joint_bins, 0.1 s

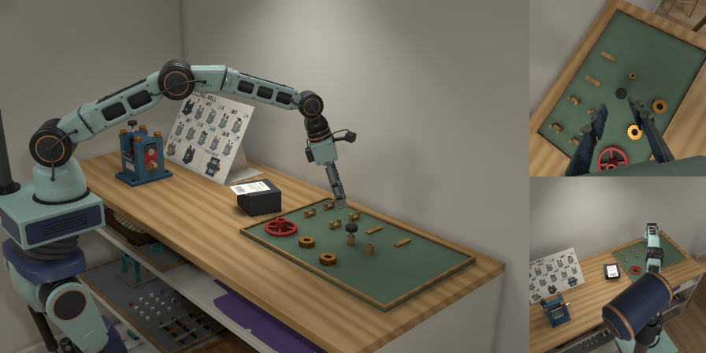R joints 34 59 1 49 -4 53 11, 651 -437 151, 24 -22 -95, -68 -73 0, 47. Torso joints 420. Base. Camera -519 -1542 830, 59 72 -36, 77 -63 -1

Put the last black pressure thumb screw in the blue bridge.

129 129 128 126 128 128 127 88 128 128 128 128
